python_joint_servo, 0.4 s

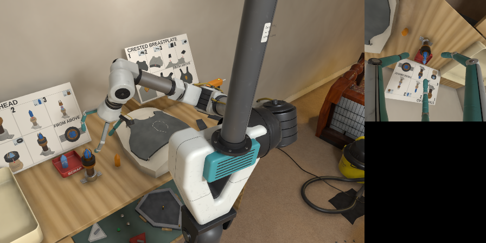R joints 66 10 -61 102 -129 98 154, 502 164 1051, 34 25 -90, -22 96 18, 100, tips 0 -57 199, 49 28 199, -48 29 199. Torso joints 439. Camera -388 365 1800, 67 -44 -60, -50 -86 7
arm.servo_j([1.150, 0.173, -1.072, 1.780, -2.250, 1.704, 2.694])
arm.gripper.move(0.100)
arm.move_thumb(0.000, -0.057, 0.199)
arm.move_index(0.049, 0.028, 0.199)
arm.move_middle(-0.048, 0.029, 0.199)
torso.move(0.439)

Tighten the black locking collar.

arm.servo_j([1.145, 0.201, -1.076, 1.836, -2.253, 1.694, 2.679])
arm.move_index(0.050, 0.028, 0.199)
arm.move_middle(-0.048, 0.028, 0.199)
